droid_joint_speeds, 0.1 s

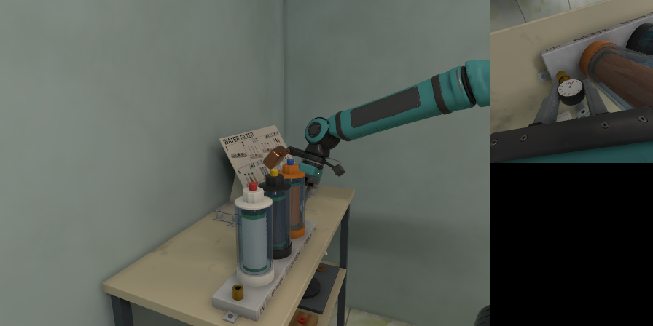R joints 3 -9 119 24 65 -24, 576 55 80, 13 37 -92, -22 92 33, 39. Camera 119 827 421, 64 -74 -23, -76 -65 -3

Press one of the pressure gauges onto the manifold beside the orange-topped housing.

[0.00, 0.00, 0.00, 0.00, 0.00, 0.00, 0.74]
